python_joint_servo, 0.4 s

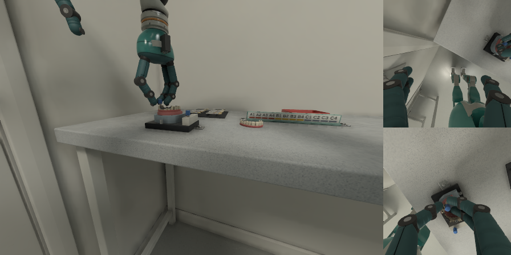R joints 144 34 -104 77 123 -76 114, 528 38 69, 0 1 -100, 65 -76 -1, 10, tips 0 -16 145, 12 7 144, -12 15 146. L joints 162 -17 110 106 61 100 -146, 452 231 193, 0 0 -100, 0 -100 0, 126, tips 0 75 145, 12 -74 147, -12 -74 147. Torso joints 366. Base. Camera 186 -10 78, 96 -10 -24, -11 -99 0
right.servo_j([2.516, 0.588, -1.815, 1.346, 2.150, -1.334, 1.988])
right.gripper.move(0.010)
right.move_thumb(0.000, -0.016, 0.145)
right.move_index(0.012, 0.007, 0.144)
right.move_middle(-0.012, 0.015, 0.146)
left.servo_j([2.829, -0.290, 1.922, 1.855, 1.073, 1.749, -2.556])
left.gripper.move(0.126)
left.move_thumb(0.000, 0.075, 0.145)
left.move_index(0.012, -0.074, 0.147)
left.move_middle(-0.012, -0.074, 0.147)
torso.move(0.366)
base.move(0.000, 0.000, 0.000)

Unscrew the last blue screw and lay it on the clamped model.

right.servo_j([2.554, 0.583, -1.884, 1.345, 2.214, -1.298, 2.456])
right.gripper.move(0.013)
right.move_thumb(0.000, -0.015, 0.146)
right.move_index(0.012, 0.013, 0.147)
right.move_middle(-0.012, 0.016, 0.146)
